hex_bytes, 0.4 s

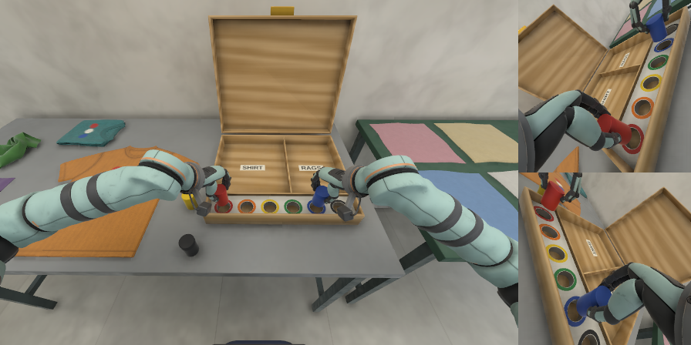R 164 406 312, -1 99 13, -46 -12 88, 29, tips 14 15 104, 18 57 105, 4 57 104. L -101 405 314, 4 99 10, -48 10 -87, 29, tips 13 -17 104, 17 -58 105, 4 -60 105. Base. Head 0 35. Camera 506, 0 73 69, 100 0 0

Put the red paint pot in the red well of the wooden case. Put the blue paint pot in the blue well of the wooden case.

8007FD82F800800800D2280080080080080080080080080080680183B800800800D2F800800800800800800800800800800800800800800
